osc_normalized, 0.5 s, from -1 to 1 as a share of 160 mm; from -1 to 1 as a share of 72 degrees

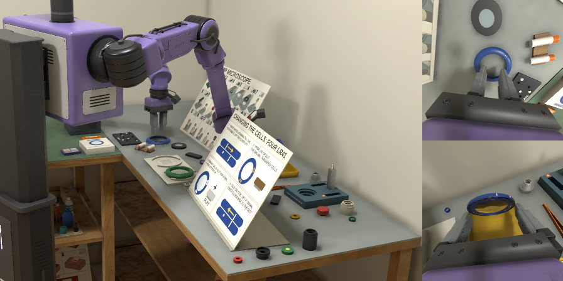R 655 -292 64, 68 -48 -56, -57 -82 0, 90. L 572 191 49, 0 0 -100, -99 13 0, 27. Base. Camera -912 -1469 742, 69 65 -31, 69 -72 4

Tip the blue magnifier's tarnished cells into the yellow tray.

[0.002, 0.002, -0.010, -0.052, -0.076, 0.000, -0.70, 0.000, 0.000, 0.000, 0.000, 0.000, 0.000, 0.42, 0.000, 0.000, 0.000]
